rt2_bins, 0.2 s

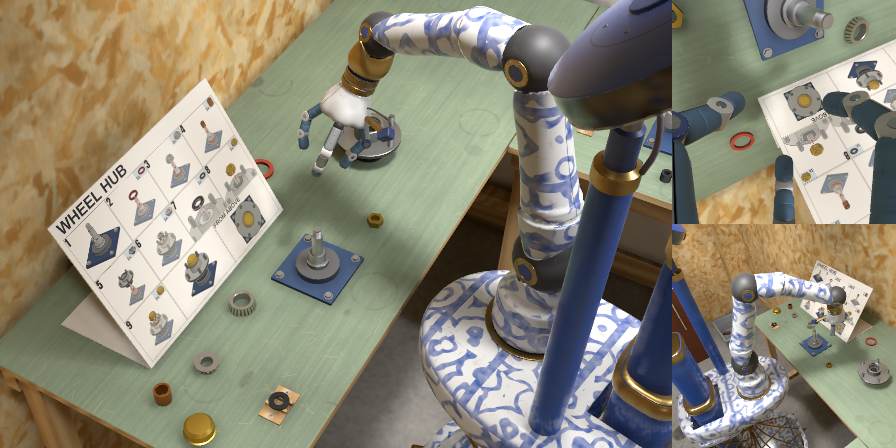R 490 43 1033, 18 38 -91, 50 76 42, 72, tips 0 -44 147, 38 22 147, -38 22 147. Base. Camera -353 988 2203, 45 -52 -73, -76 -65 0

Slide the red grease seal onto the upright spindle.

0 181 113 109 78 109 181 126 128 128 128 128 128 128 128 128 128 128 128 128
